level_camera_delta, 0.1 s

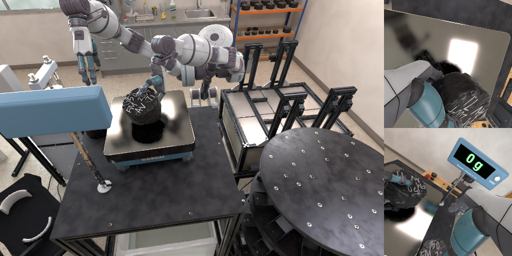R -415 444 785, 0 100 0, 13 0 -99, 119, tips 21 -14 152, 30 130 154, 6 130 155. L -212 542 710, -58 26 -77, -25 -96 -13, 64, tips 26 -14 154, 33 -100 156, 9 -96 156. Camera 1430, -1 71 71, 100 1 0

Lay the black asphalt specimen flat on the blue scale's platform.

R500499500500500500500t500500500 L505497506499500500485t497474496i499529495m499526492
